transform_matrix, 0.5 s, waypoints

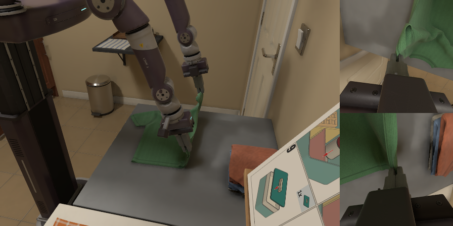R 557 -138 889, 35 4 -94, 94 -1 35, 5. L 574 137 965, 29 -3 -96, -96 1 -29, 3. Base. Camera 618 -762 1424, -16 83 -54, 98 19 1
right matrix: -0.004 0.938 0.347 0.557 0.999 -0.009 0.035 -0.138 0.037 0.347 -0.937 0.889; gripper: 0.005
left matrix: -0.017 -0.956 0.294 0.574 -1.000 0.008 -0.029 0.137 0.025 -0.295 -0.955 0.965; gripper: 0.003
base: 0.000 0.000 0.000

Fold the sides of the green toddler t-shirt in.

right matrix: -0.010 0.893 0.451 0.588 0.999 -0.014 0.050 -0.138 0.051 0.451 -0.891 0.853; gripper: 0.000
left matrix: -0.020 -0.923 0.385 0.600 -0.999 0.005 -0.038 0.136 0.033 -0.385 -0.922 0.929; gripper: 0.001
